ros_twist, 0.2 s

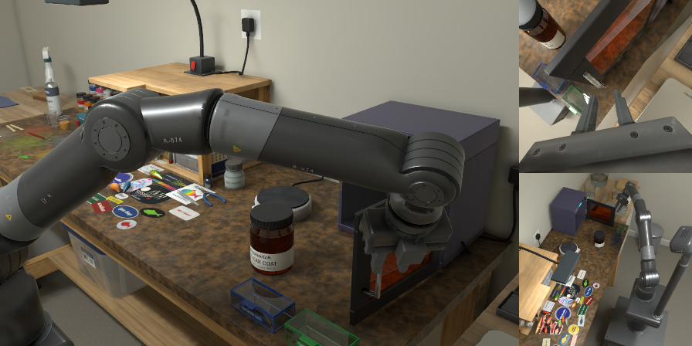R 460 -574 1038, 31 36 -88, 76 -65 0, 30. Camera -133 -906 1462, 64 66 -38, 71 -70 -2

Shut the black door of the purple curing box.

twist: {linear: {x: 0.006, y: 0.009, z: -0.013}, angular: {x: 0.00, y: 0.00, z: 0.05}}
gripper: {position: 0.030}
